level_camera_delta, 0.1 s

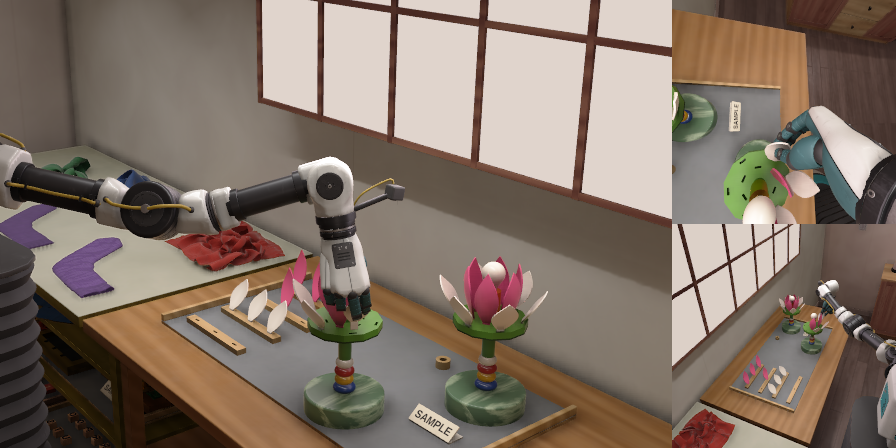R 45 664 1481, 10 87 48, 14 46 -87, 0, tips 15 40 125, 24 53 126, 7 54 125, -10 41 61, -21 40 55. Base. Camera 915, 0 33 94, 100 -1 0

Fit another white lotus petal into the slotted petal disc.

R499501499500500500500t500506499i499497499m500498499r500500500l500500500 B500500500
